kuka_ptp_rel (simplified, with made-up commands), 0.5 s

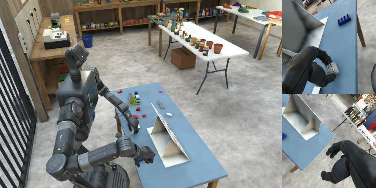R joints 26 79 -11 102 96 -72 -21, 420 -420 367, 0 0 -100, 82 58 0, 48, tips 14 15 124, 24 78 125, 6 78 125, -10 40 66, -22 39 60. L joints -1 39 -40 116 19 -51 14, 307 131 45, 0 0 -100, -81 59 0, 25, tips 15 -26 124, 23 -67 125, 7 -67 125, -10 -40 58, -21 -40 53. Torso joints 390. Base. Camera 458 -1118 1260, -5 83 -56, 100 4 -3

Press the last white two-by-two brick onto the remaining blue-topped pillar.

R: PTP_REL {A1 0.15, A2 -0.07, A3 -0.07, A4 0.12, A5 -0.13, A6 -0.08, A7 0.17}
R: GRIP(48.1)
L: PTP_REL {A1 -9.17, A2 0.33, A3 16.53, A4 16.41, A5 -9.67, A6 -20.48, A7 21.81}
L: GRIP(10.5)
L: SET_index({index_x 0.9, index_y 0.0, index_z 0.9})
L: SET_middle({middle_x 0.2, middle_y 1.0, middle_z -0.5})
L: SET_ring({ring_x -0.3, ring_y -2.1, ring_z -2.4})
L: SET_little({little_x -0.6, little_y -1.6, little_z -1.8})
